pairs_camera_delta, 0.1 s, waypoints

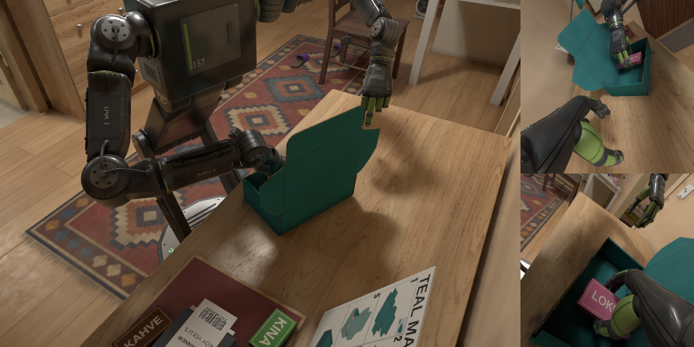R 66 44 1007, 4 75 66, 82 -40 41, 53, tips 15 13 124, 24 81 125, 6 81 125, -10 43 56, -22 42 51. L 301 -170 1103, 3 75 66, 27 -64 72, 69, tips 15 -5 125, 24 -89 126, 7 -89 126, -10 -40 65, -21 -39 59. Base. Camera 752, -3 -75 -67

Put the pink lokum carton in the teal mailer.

R: position x=+1 y=+9 z=+8 rotation rx=-0.1 ry=+0.1 rz=-0.1 grip=-15 thumb thumb_x=+2 thumb_y=+11 thumb_z=-1 index index_x=-1 index_y=-6 index_z=-1 middle middle_x=+0 middle_y=-6 middle_z=-1 ring ring_x=+0 ring_y=+0 ring_z=+0 little little_x=+1 little_y=-1 little_z=+1 | L: position x=+0 y=+0 z=+0 rotation rx=+0.1 ry=+0.4 rz=+0.1 thumb thumb_x=+0 thumb_y=+0 thumb_z=+0 index index_x=+0 index_y=+0 index_z=+0 middle middle_x=-1 middle_y=+1 middle_z=+0 ring ring_x=+0 ring_y=+0 ring_z=+0 little little_x=+1 little_y=-1 little_z=+0 | base forward=+0 left=+0 turn_left=+0.0
